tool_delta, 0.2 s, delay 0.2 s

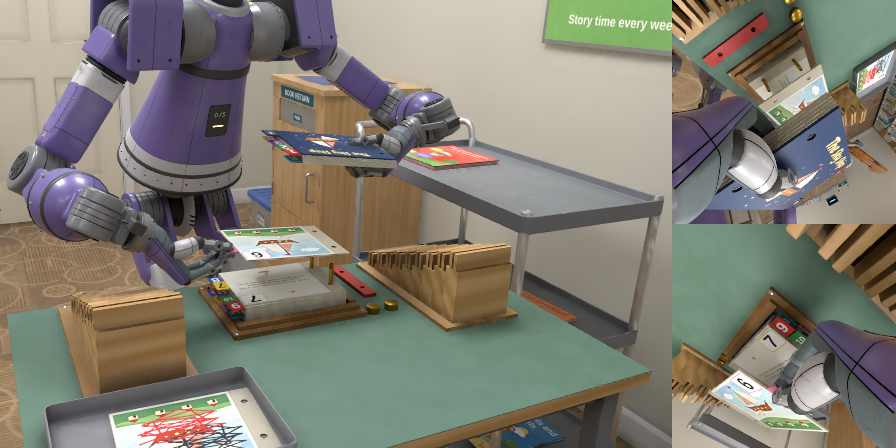R -168 412 1085, 85 -9 53, 7 100 6, 0, tips 15 40 124, 18 53 126, 4 53 125, -13 49 122. L 44 270 1278, -83 -27 -49, 24 -96 14, 12, tips 16 -35 124, 21 -63 125, 4 -62 124, -13 -60 122. Base. Camera 538, 1 31 95, 100 -4 0

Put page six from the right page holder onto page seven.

R500513497494500499500t503522490i501485494m500493497 L500501500500500500488t501472487i499516494m500507497r501504499 B500500500
